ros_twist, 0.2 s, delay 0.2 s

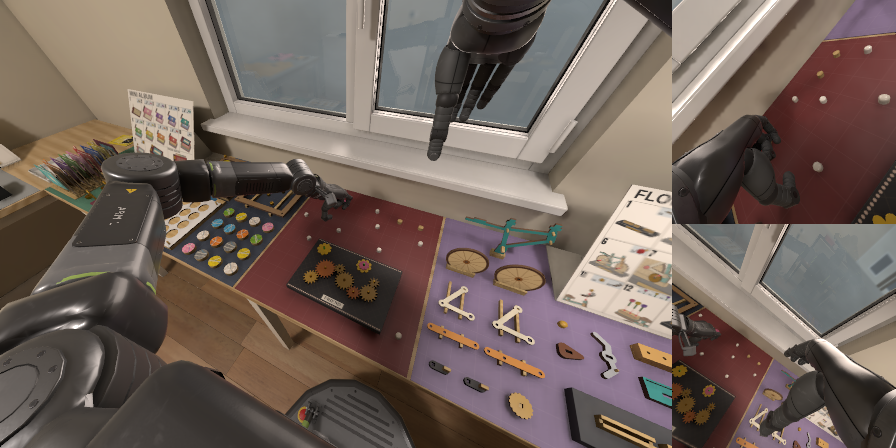R 437 28 432, 0 0 -100, 100 0 0, 96, tips 15 -12 123, 21 106 124, 4 106 125, -13 107 122, -28 104 102. L 587 257 40, -1 -2 -100, -91 42 0, 29, tips 16 -16 107, 16 -77 107, 6 -43 74, -10 -40 66, -21 -39 59. Camera 108 35 574, 61 29 -74, 40 -92 -3

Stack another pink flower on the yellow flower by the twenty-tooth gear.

right_twist: {linear: {x: 0.000, y: 0.000, z: 0.000}, angular: {x: 0.00, y: 0.00, z: 0.00}}
right_gripper: {position: 0.096}
right_thumb: {thumb_x: 0.000, thumb_y: 0.000, thumb_z: 0.000}
right_index: {index_x: 0.000, index_y: 0.000, index_z: 0.000}
right_middle: {middle_x: 0.000, middle_y: 0.000, middle_z: 0.000}
right_ring: {ring_x: 0.000, ring_y: 0.000, ring_z: 0.000}
right_little: {little_x: 0.000, little_y: 0.000, little_z: 0.000}
left_twist: {linear: {x: 0.138, y: 0.016, z: -0.026}, angular: {x: 0.02, y: 0.00, z: -0.02}}
left_gripper: {position: 0.029}
left_thumb: {thumb_x: 0.000, thumb_y: 0.000, thumb_z: 0.000}
left_index: {index_x: 0.000, index_y: 0.000, index_z: 0.000}
left_middle: {middle_x: 0.000, middle_y: 0.000, middle_z: 0.000}
left_ring: {ring_x: 0.000, ring_y: 0.000, ring_z: 0.000}
left_little: {little_x: 0.000, little_y: 0.000, little_z: 0.000}
